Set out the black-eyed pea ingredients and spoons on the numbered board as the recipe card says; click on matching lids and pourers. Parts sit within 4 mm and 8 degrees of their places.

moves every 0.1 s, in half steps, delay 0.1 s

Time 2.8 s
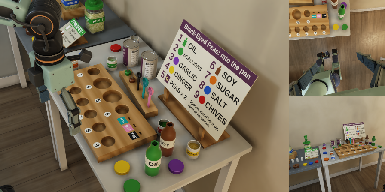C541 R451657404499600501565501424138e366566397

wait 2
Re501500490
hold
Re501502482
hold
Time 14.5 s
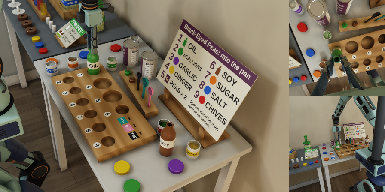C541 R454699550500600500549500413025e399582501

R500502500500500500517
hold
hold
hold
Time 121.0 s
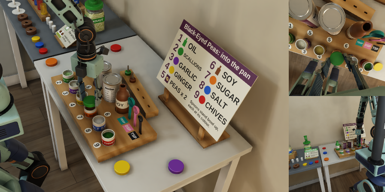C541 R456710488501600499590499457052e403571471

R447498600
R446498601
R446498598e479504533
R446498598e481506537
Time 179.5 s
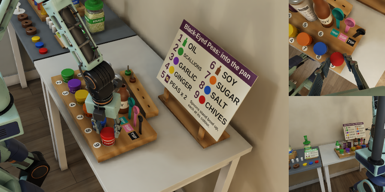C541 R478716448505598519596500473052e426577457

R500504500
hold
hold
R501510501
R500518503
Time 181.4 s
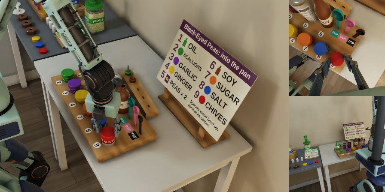C541 R478715449505598519596500473052e425576457

R500506500
R500512500
R500510500
R500504500500500500516
hold
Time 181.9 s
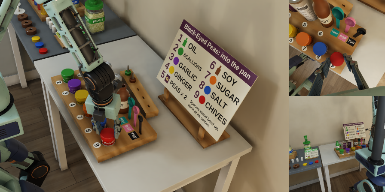C541 R478717448505598519596500473052e426577456

hold
hold
hold
hold
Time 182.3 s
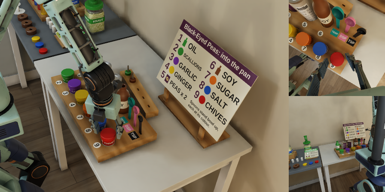C541 R478717448505598519596500473068e426577456

R500482500
R500462503500500500474
R502446516
R505438530499502501500
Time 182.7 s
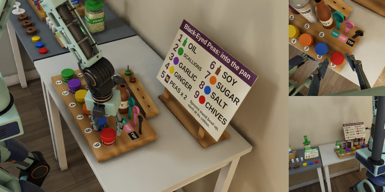C541 R478710450505598519596500473062e420574457

R508442555496504501500
R511450580496504501500
R512456593496504501500
R514458592494504503500
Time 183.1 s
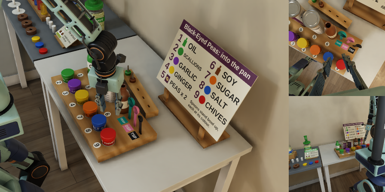C541 R480698465505599516595500470042e410571461

R514460595494506503500
R512464599496506501500e489502534
R514476600496506501500
R515488604496504501500
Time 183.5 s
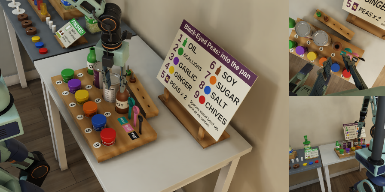C541 R483691487504599511594500466042e408571468

R515502602496504501500
R514510600497506503500
R514522603497506503500
R515532602496506501500
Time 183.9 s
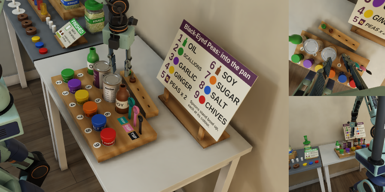C541 R487694512502600506593500462042e414576480

R514536597496504501500
R512536599497504500500
R514536595497506500500
R514536595496504501500
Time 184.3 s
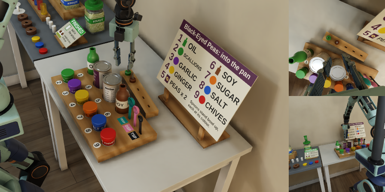C541 R490702533501600502591500459042e420586495

R512536588497504503500
R511532580499504501500e518554556
R509524559
R506514537499502499500
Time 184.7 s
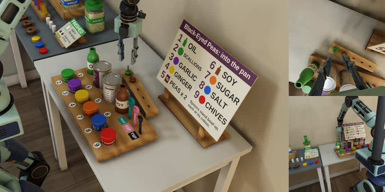C541 R492708547500600500590500457042e424597507

R504506516
hold
hold
hold
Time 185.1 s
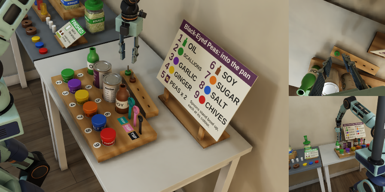C541 R492708549500600500590500457042e425599508

hold
R500522497
R500544497
R500550497
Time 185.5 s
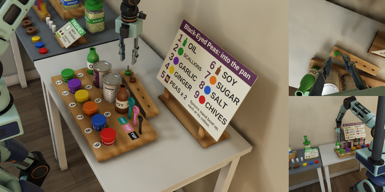C541 R492713549500600500590500457042e426601509

R501538499
R500532500
R501532501
R500534500
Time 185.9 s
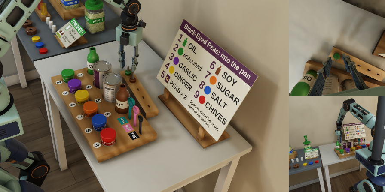C541 R492721549500600500590500457042e428604511

R500532500501500501472
R499520501
R500508500
R500502500
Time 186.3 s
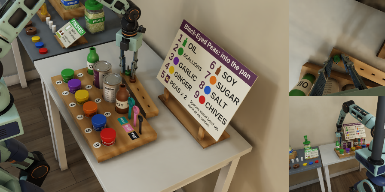C541 R492726549500600500590500457028e430606511

hold
hold
hold
hold
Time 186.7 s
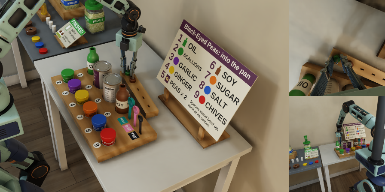C541 R492726549500600500590500457026e430606511

R500484500
R499464499
R490442499
R480428500
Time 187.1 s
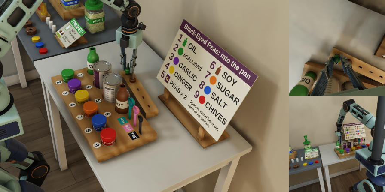C541 R491716549500600501590500456026e427602509

R462424502
R443424503
R432428504e438448481
R429430504
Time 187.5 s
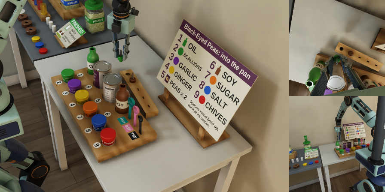C541 R480702549500600501590500456026e416591504

R428432505
R428438502
R426454504
R428468505
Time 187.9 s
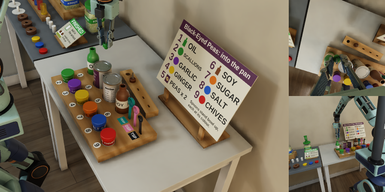C541 R462688550500600501590500456026e404581497

R443482503
R463494500
R482500502
hold
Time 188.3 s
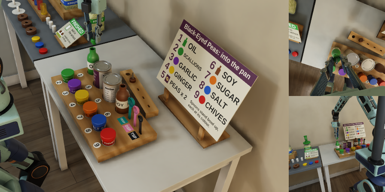C541 R456686551500600500590500456026e400578494

hold
hold
hold
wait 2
R497512497
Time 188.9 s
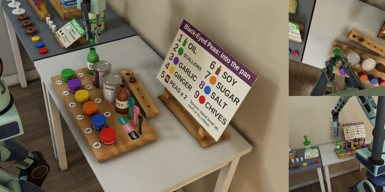C541 R456687551500600500590501456026e400578494

R491524494
R493524496
R499518499
R500514500
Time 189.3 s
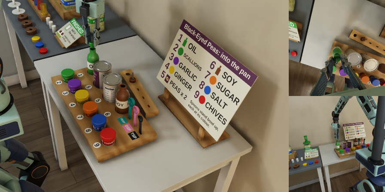C541 R454691550500600500590501456026e400579495

R500514500
R500514500
R500514500
R500510500
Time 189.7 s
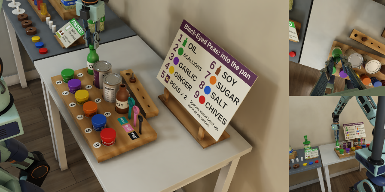C541 R454694550499600500590501456026e401579496

R501506499
hold
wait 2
R500510500
R500518500
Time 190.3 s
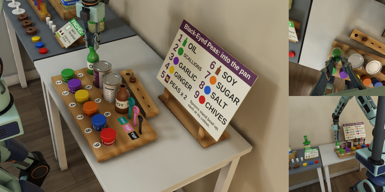C541 R454695550500600500590501456026e401580497

R500524500
R500530500
hold
hold
